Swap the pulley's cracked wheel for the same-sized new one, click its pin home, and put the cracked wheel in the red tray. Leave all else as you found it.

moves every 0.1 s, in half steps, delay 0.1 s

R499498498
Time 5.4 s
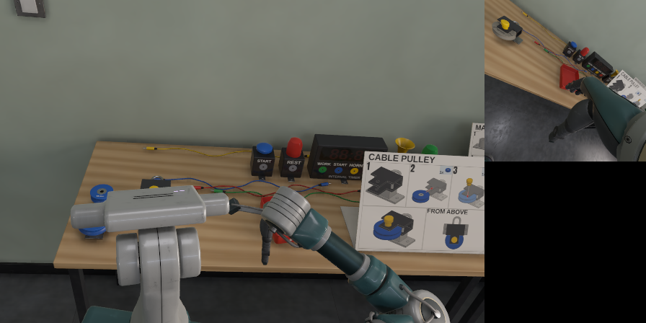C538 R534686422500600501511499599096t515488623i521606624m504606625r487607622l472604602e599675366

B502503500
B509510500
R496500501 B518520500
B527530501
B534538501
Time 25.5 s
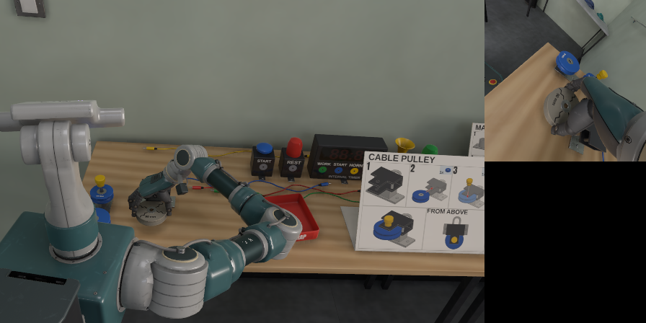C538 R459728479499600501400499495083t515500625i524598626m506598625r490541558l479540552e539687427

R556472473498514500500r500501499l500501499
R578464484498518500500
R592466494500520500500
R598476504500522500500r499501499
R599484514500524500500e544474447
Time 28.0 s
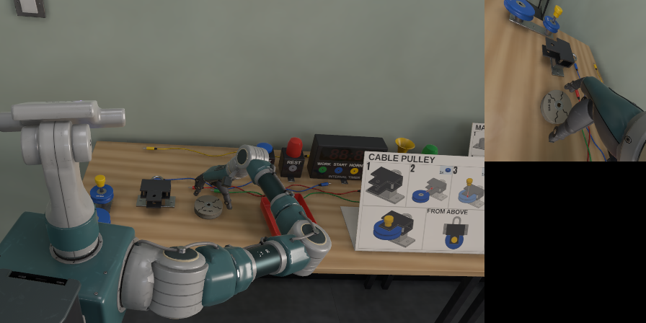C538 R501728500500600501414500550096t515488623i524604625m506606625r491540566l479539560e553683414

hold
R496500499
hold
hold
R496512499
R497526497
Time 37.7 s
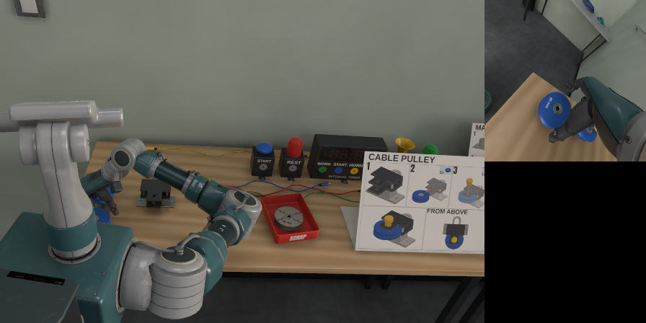C538 R419721470499600501400499494096t515488623i524605624m507606626r490540566l479539560e516687441

hold
hold
hold
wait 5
R498514500500500498500
R500526500
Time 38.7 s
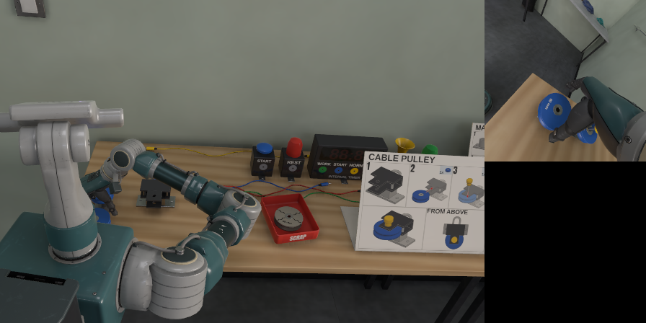C538 R419721470498600501400499494096t515488623i524605624m507606626r490540566l479539560e516688441

R498532500
R498532500
R499528498
R499522498
R499512498
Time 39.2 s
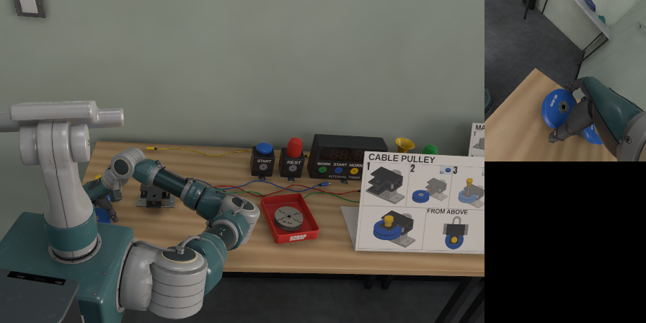C538 R419729470499600501400499494096t515488623i524605624m507606626r490540566l479539560e516691440

hold
R498500500
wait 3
Rt500510502i499493501m500495500
Rt500516502i499488501m500489500
Rt500511501i500487500m500489499
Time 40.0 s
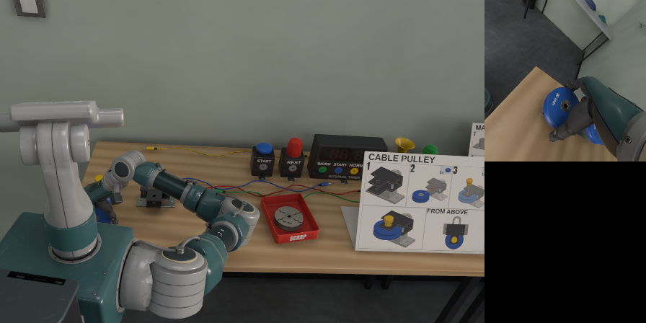C538 R419731470499600501400499494095t515492624i524601625m506604626r490540566l479539560e516692439

Rt500499500i500502500m500489500
Rt501513502i500495502m500497501r500500499l500500499
Rt501531501i499487502m500491500r500500497l500500498
Rt502547497i499478501m500485499l501500497
Rm499482498r500500497
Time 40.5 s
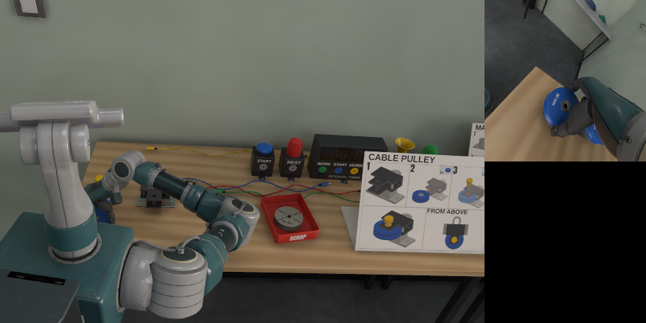C538 R419731470499600501400499494084t515498625i524597626m507597626r490540564l479539558e516692439

R499492498t503543496i498478501m499480499r500500497l501501497
R502480499r500500497
R518472500i498477501r500500497l500500498
R547476503r500500497l500500498
R575484504
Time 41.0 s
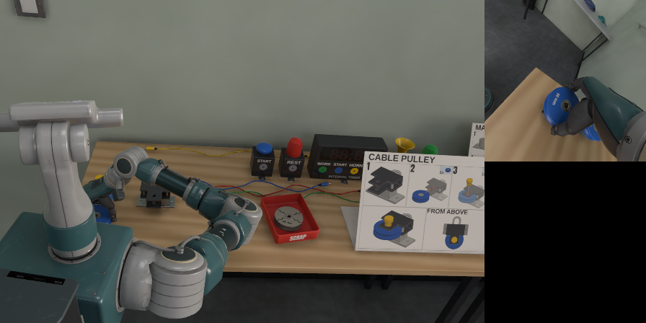C538 R422727470499600501400499494083t515499625i524597625m506597626r490540560l479540554e517691439

R596490505r500501497l500501498
R601496506e574488460
R598502505
R587506505t502542495r499501499l500501499
R575512504
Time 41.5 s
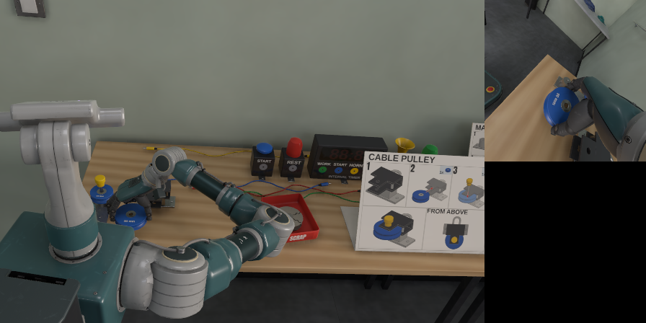C538 R448726472499600501400499494083t515499625i524597625m506597626r490541557l479540552e535688430

R557512510
R535508519t502542496r500502499l500501499
R514502520
R501498511
hold
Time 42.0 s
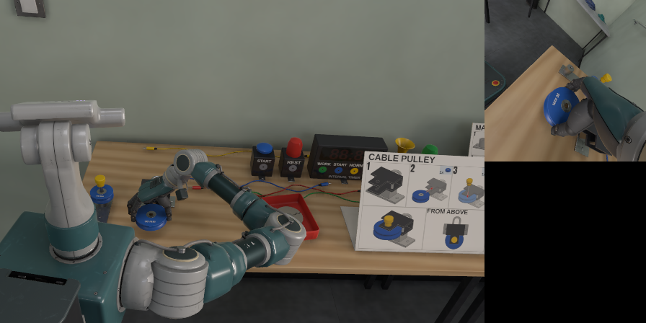C538 R459728476499600501400499494083t515499625i524597625m506597626r490543556l478542551e541688425

hold
R500500502
R501500506
R500500508
R498498508500500502500
R498498508
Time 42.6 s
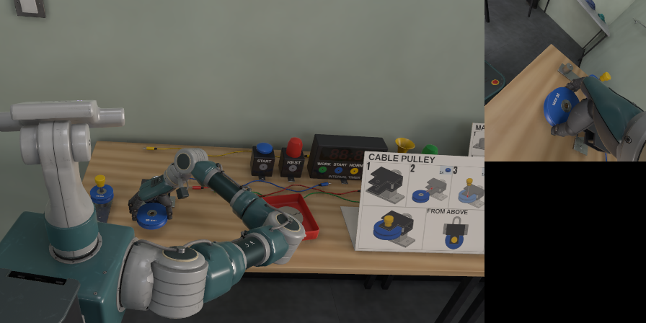C538 R459728477499600501400499494083t515499625i524597625m506597626r490543556l478542551e541688425

R498500508
hold
hold
hold
R497498514
